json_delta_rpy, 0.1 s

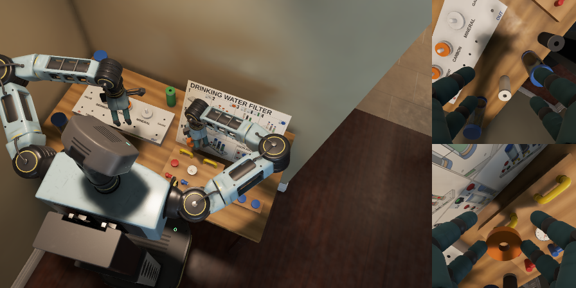R 394 -154 139, 0 0 -100, -77 -64 0, 54, tips 19 -35 131, 19 35 131, -19 27 131, -19 -27 130. L 342 100 311, 0 0 -100, -90 -43 0, 60, tips 19 38 131, 19 -38 131, -19 -38 131, -19 38 131. Base. Camera -150 -281 1322, 42 4 -91, 25 -97 8

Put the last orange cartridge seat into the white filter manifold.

{"right": {"position": {"x": -0.1, "y": -0.3, "z": 0.0}, "grip": 0.48}, "left": {"position": {"x": -0.1, "y": -0.4, "z": 0.1}}, "base": {"forward": 0.1, "left": 0.3, "turn_left": 3.4}}
